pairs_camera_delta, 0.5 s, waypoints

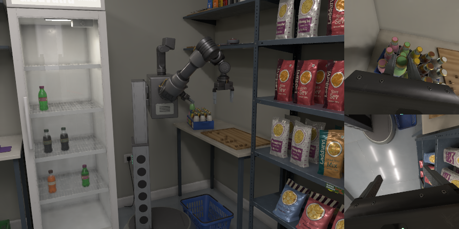R 317 -82 1894, 2 98 19, 91 -10 41, 110. L 198 -128 2995, 76 53 38, 33 18 -93, 29. Base. Camera 1499, -2 -98 -20

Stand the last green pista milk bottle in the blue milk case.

R: position x=+0 y=+0 z=-1 | L: position x=+1 y=+62 z=+11 grip=-10 | base forward=+0 left=+0 turn_left=+0.0
